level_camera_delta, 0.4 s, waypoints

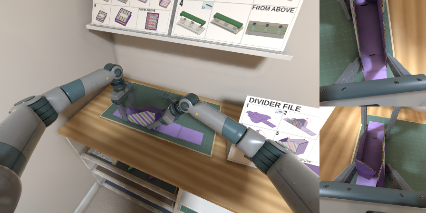R -33 617 542, -61 74 28, 41 0 91, 88. L -169 618 600, 18 98 -9, -41 0 -91, 84. Base. Head 10 43. Camera 649, 0 69 73, 100 0 0

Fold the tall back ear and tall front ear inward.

R498503499500500499497 L510500497499500499488 B500500500
